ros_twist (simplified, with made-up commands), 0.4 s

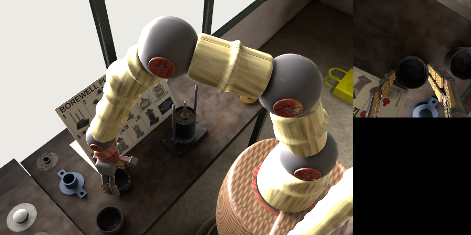R 525 186 37, 0 0 -100, -36 93 0, 84. Base. Camera 82 470 1060, 33 -49 -81, -84 -55 -1

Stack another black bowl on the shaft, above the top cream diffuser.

twist: {linear: {x: -0.004, y: -0.007, z: 0.160}, angular: {x: -0.01, y: 0.00, z: 0.12}}
gripper: {position: 0.075}
cmd_vel: {linear: {x: 0.000, y: 0.000}, angular: {z: 0.000}}
